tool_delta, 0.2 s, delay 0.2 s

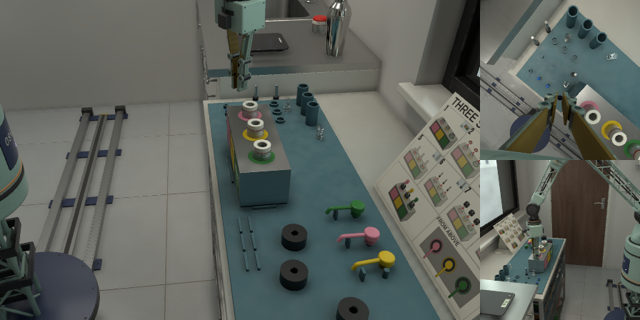R 0 543 1151, 0 100 1, 63 1 -77, 12. Base. Camera 716, 0 58 81, 100 0 0

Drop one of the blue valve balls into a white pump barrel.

R468578463499499542488 B500500500
